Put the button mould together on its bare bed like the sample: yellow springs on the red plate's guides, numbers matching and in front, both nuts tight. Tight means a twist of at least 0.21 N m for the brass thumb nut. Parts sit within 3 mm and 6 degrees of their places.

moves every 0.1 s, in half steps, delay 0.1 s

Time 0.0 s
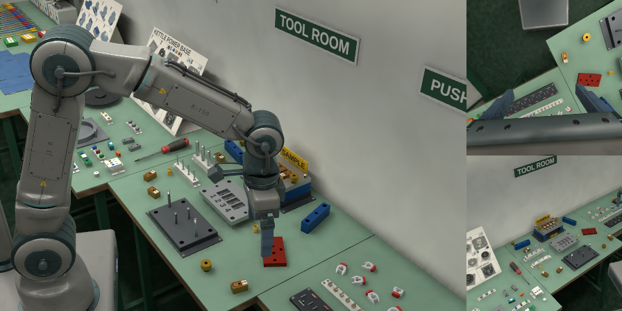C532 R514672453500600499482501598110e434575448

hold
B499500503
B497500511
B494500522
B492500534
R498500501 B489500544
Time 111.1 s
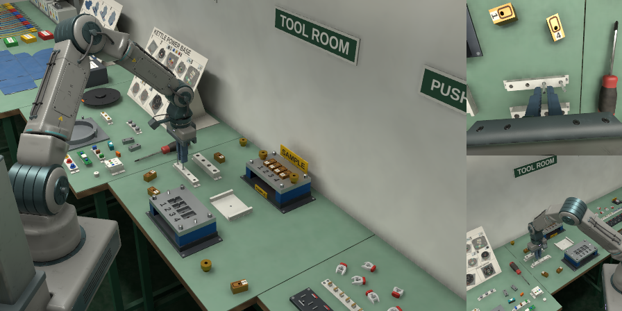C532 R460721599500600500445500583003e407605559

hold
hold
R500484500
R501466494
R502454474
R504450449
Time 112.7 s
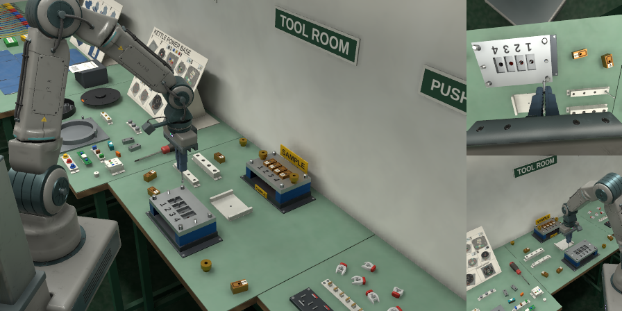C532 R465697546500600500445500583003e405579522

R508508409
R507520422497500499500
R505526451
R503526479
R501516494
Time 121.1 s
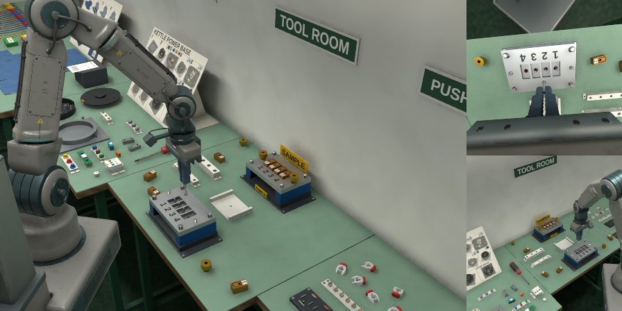C532 R469698531500600500445500583003e408578517

R511526449
R505524475
R500514493
hold
hold
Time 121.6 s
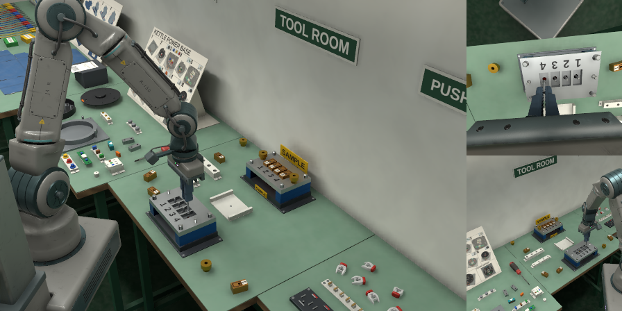C532 R470702524500600500445500583003e411579517

R501500502
hold
R501500502
hold
R501500502
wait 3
R500502500
R500504500
R500510500
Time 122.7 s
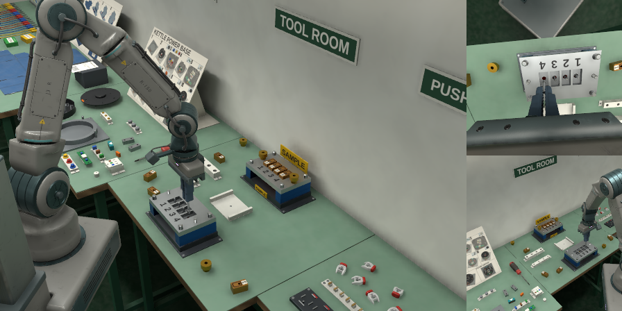C532 R471703524500600500445500583003e412579518

R500518500
R499528498
R499532498
R500534500
R500534500
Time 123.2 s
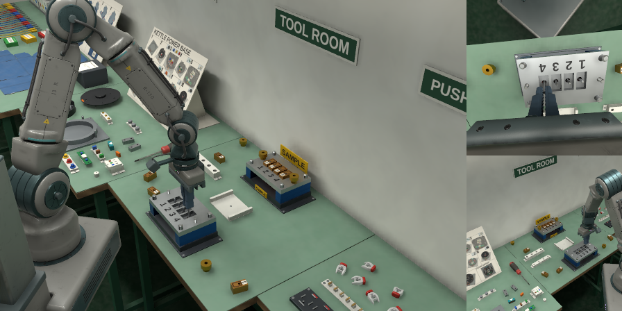C532 R471710524500600500445500583003e417582522

R500524500
R500514500
hold
hold
R498502501
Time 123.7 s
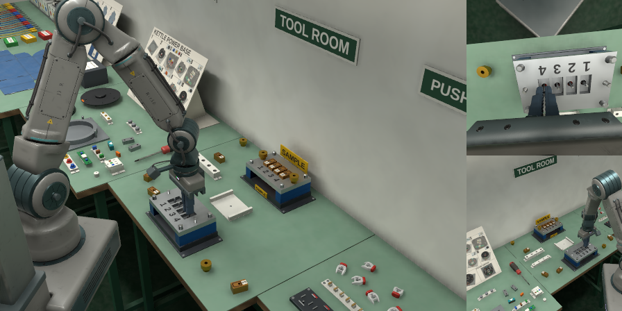C532 R471713524500600500445500583003e419583523

R498496501
hold
R500500500
R500506500
R500508500
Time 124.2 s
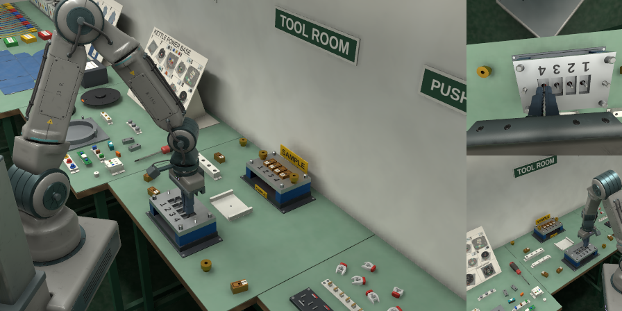C532 R470713524500600500445500583003e419583523

hold
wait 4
R499500498
hold
hold
hold
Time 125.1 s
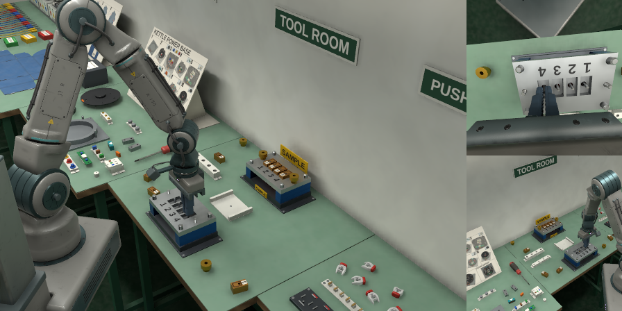C532 R470714524500600500445500583003e419583523

R500506500
R500510500500500500511
R500508500
hold
hold
hold
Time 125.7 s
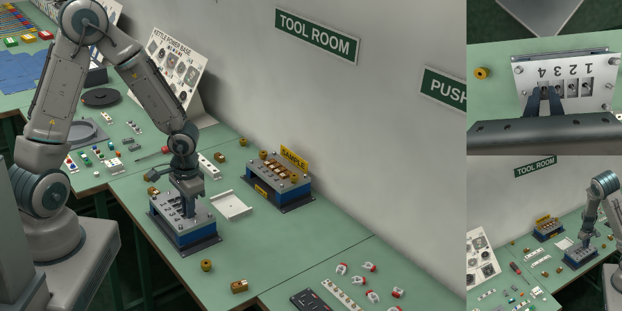C532 R470715524500600500445500583014e420584524

hold
hold
hold
hold
hold
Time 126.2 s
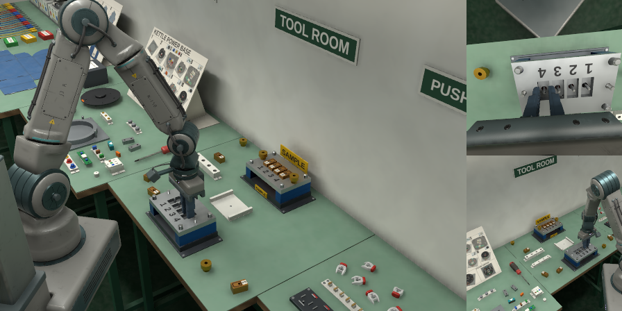C532 R470715524500600500445500583014e420584524

hold
hold
hold
hold
hold
hold
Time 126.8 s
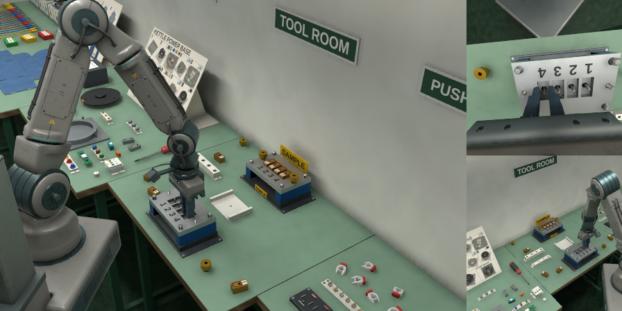C532 R470715524500600500445500583014e420584524

hold
R500490500
R501482504
R506476527
R511478555e479504526
R516486581498498501500
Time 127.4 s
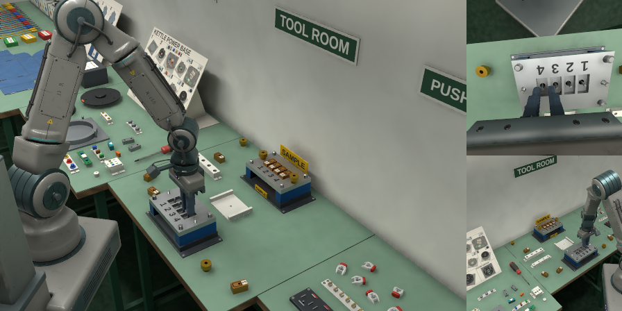C532 R471711528500600500445500583014e417583526

R519496596500498500540
R520502600500498500500
R518504601
R518508601
R518510601
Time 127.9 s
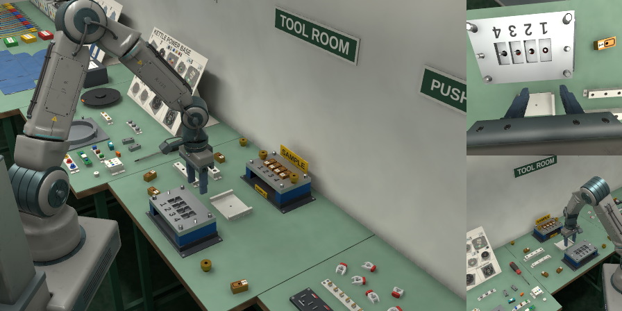C532 R476711554500600499444501583054e416591540

R520512600502498499500
R520512600
R520514600501498502500e507550553
R520516600
R520518600
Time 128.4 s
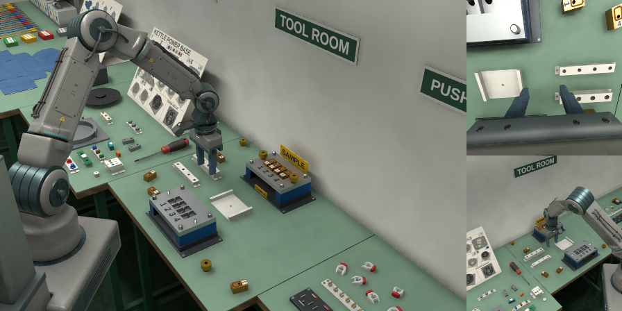C532 R481714581499600499442501582054e418604554

R519518599502498499500
R519520599
R519524596
R516528588
R515528575
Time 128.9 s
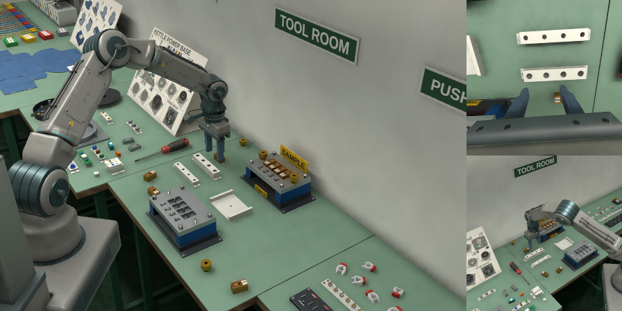C532 R486720608500600499442501581054e423621566

R511526551502498499500
R506520527
R502510511
hold
hold
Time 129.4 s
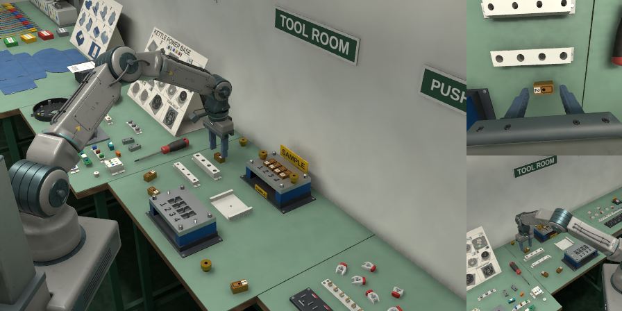C532 R488725618500600499441501581054e426629569

hold
R503508501
R503516501
R503520501
R502516499
R502512499
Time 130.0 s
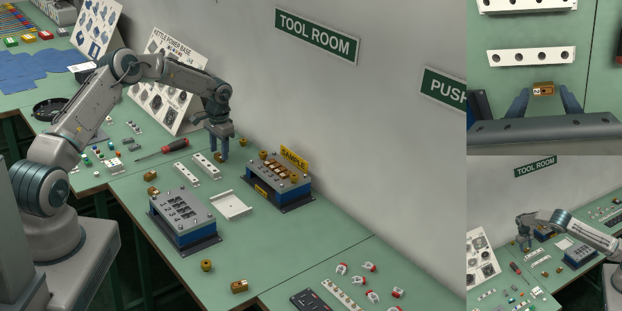C532 R489729618500600499441501581054e427631569

R500508500
hold
R500500500
R500498500500500500460
R500498500500500500460
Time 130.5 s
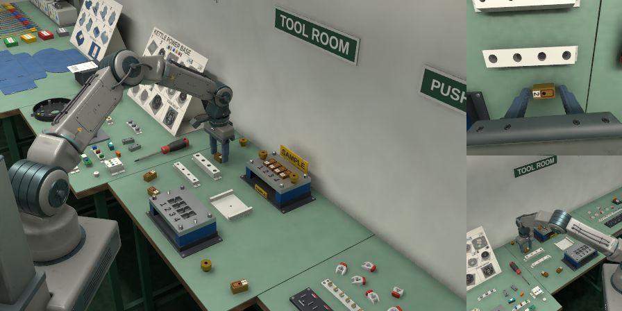C532 R489730618500600499441501581054e427632569

R500500500500500500460
R500500500500500500490
R500500500500500500490
R500500500500500500490
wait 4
R499486496500502500500
R497472488500508500500
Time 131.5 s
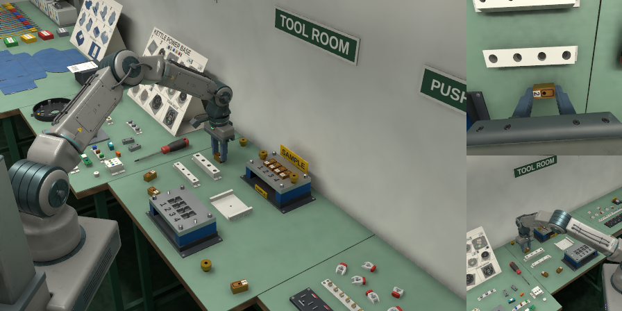C532 R489729617500600499441501581037e427631569

R490456463500520500500e473454489
R480448439500534500500
R475448420500544500500
R472456410498550501500
R470464407498552501500
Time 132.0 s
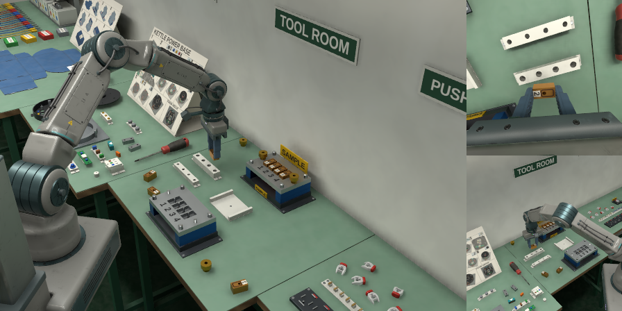C532 R484717601500600500470500596037e417614563

R469468405498552501500
R470472402498554501500e461448468
R471474404498554501500e461454468
R471478404498554501500e465456466
R470480402500556500500e468458464
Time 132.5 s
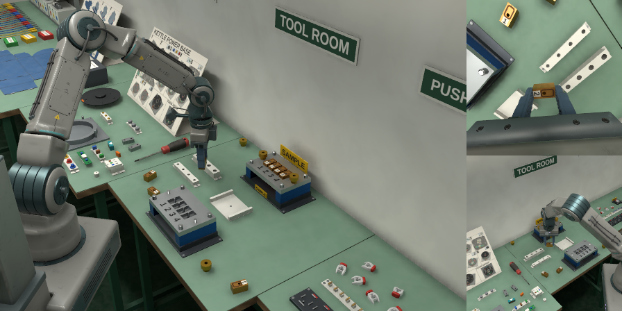C532 R475710575500600499520501598037e407599553

R470482402499556498500
R468484400497554499500
R468488400498554501500
R471492401498554501500
R472498410498552501500
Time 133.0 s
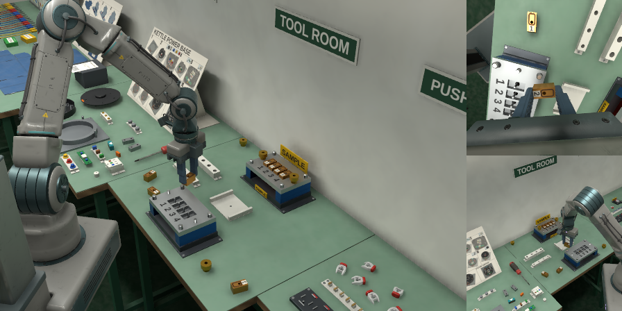C532 R467706548500600499566501575037e401590543

R475504420500546500500
R483510444499530498500e497496495
R491514470497516499500
R498510489498506501500
R501502497500502500500
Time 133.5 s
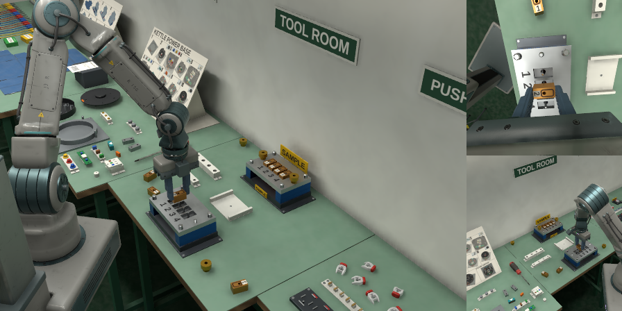C532 R463709535500600499583501556037e401588541

hold
hold
R498504501497500495500
R498506501495500489500
R498510501494500487500
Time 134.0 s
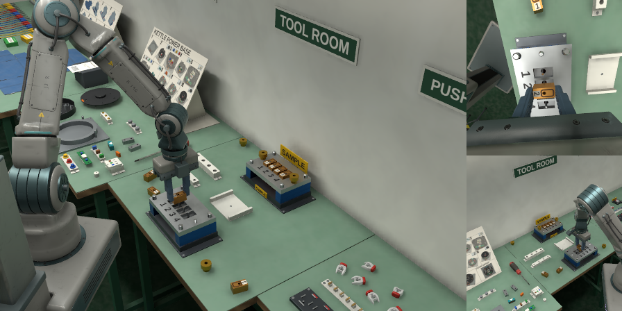C532 R463709535504600497583498555037e398588542

R499514498495500489500
R502514499
R503510501
R500506500
R496504501
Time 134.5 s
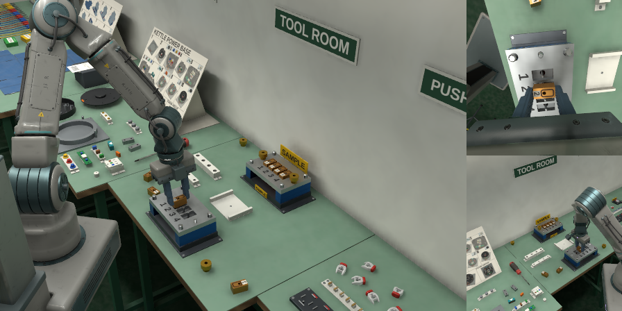C532 R463712535509599495583496556037e398590544

R496504501502500503500
R500506500503500508500
R502506499
R500502500501500502500
hold
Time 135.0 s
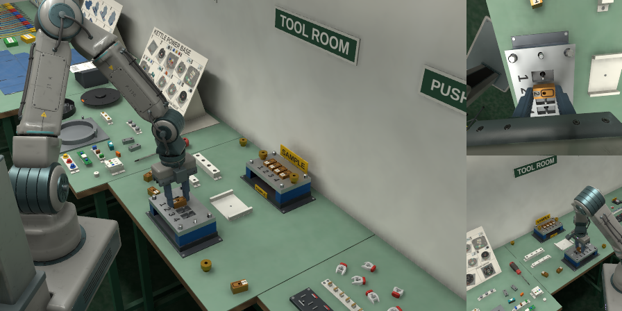C532 R463714535505600496583498556037e401590544

hold
R502506499503500508500
R504510499505500511510
R504508499506500508500
hold
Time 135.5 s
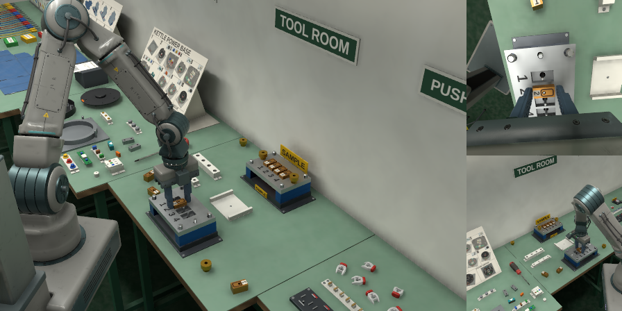C532 R463715535500600499583500555047e405591544

hold
hold
hold
R499490498
R497480502498494501500
R486472522498468501500
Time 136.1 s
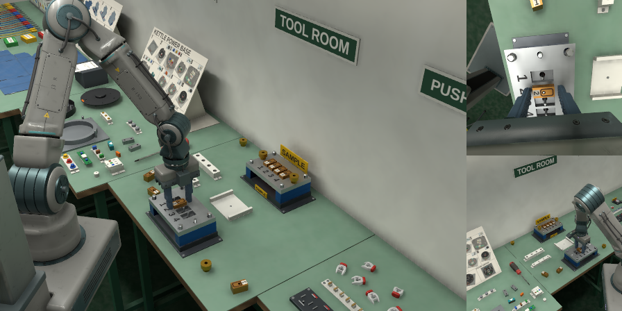C532 R463714535500600500583500556047e404590542

R472470544500438500500
R460478559500416500500
R455490565500404500506
R455500569500398500500
R454506570501398502500
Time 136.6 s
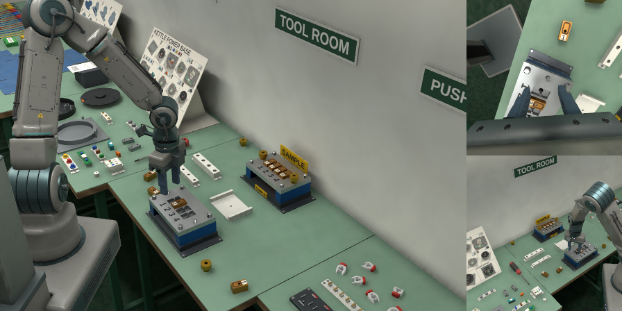C532 R454709548500600499528501596053e397584535

R452518569501398502500
R454530568501400502500
R458548560501410502500e509522535
R464562551503426501500
R478558532502454499500
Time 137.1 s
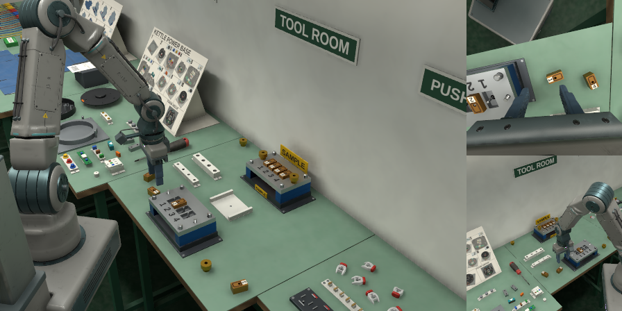C532 R442717566500600499442501582053e399588541

R491540511500480500500
R498520501
R500506500
hold
hold
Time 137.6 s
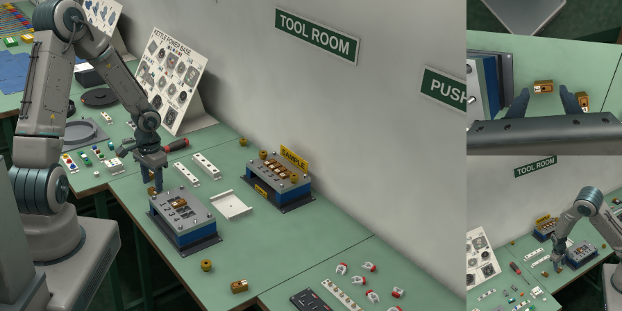C532 R440725569500600499431500572053e401591545

R502508499
R503518501
R501520502
R500518500
R502514499
R500508500
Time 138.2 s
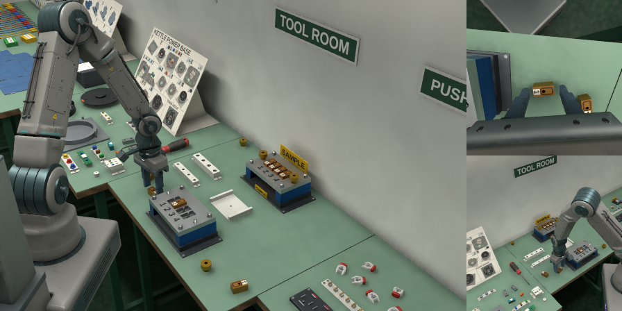C532 R440729569500600499431500572053e404593547

hold
R500500500
R500500500500500500460
R500500500500500500460
R500500500500500500460
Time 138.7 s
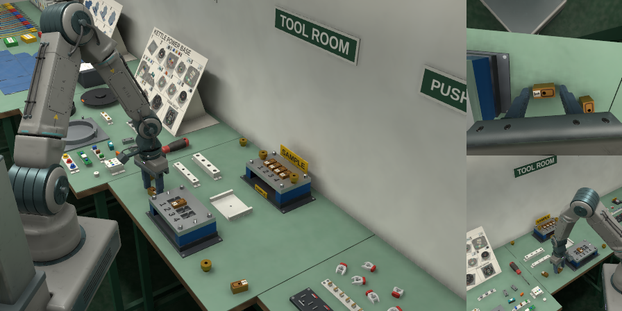C532 R440730569500600499431500572039e404594548

R500500500500500500490
R500500500500500500490
R500500500500500500490
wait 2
R502484499
R502462496500506500500
R510434486500524500500
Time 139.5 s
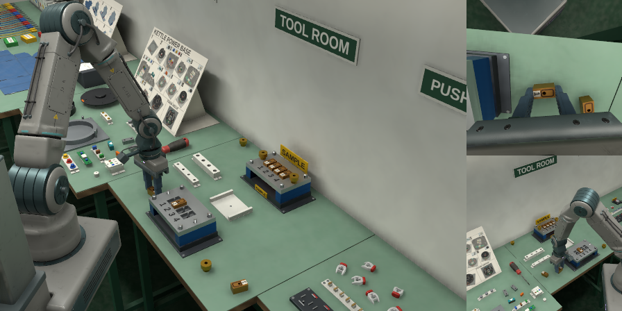C532 R440727569500600499431500573037e402591545

R518416473500546500500
R528422459500570500500
R536440449500590500500
R538460445500598500500
R538474445498598501500e487498499
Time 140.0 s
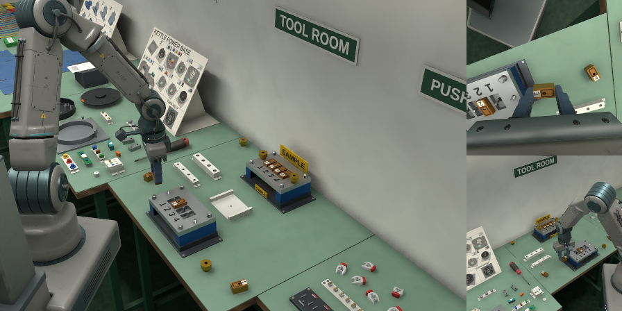C532 R447709559500600500484500599037e395583533

R538486445498598501500
R536494446497596499500
R536500446499592498500
R532506451499584498500
R524510464500560500500
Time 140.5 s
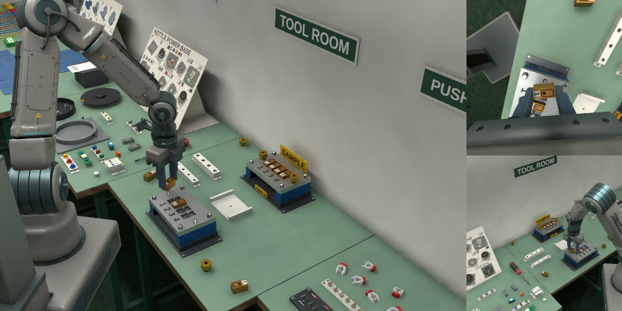C532 R457707544499600500567501574037e396586538

R515510480500536500500
R508506490500518500500
hold
hold
hold
